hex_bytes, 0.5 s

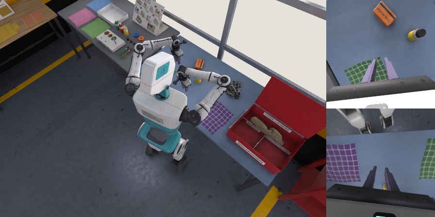R 77 1345 927, 11 99 8, -54 -1 84, 30. L 26 1338 1223, 8 100 5, 54 0 -84, 30. Base. Camera 1489, -7 87 48, 100 8 0

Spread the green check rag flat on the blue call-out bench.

7FE809802800800800C437F87F37FF800800800C31800801A7C
